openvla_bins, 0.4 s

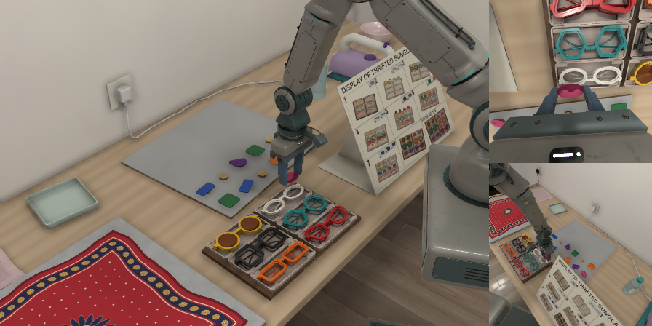R 117 29 1426, 2 81 59, -66 46 -60, 50. Base. Camera 1719, -2 -81 -59

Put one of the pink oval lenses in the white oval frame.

131 141 126 128 131 129 94 128 128 128
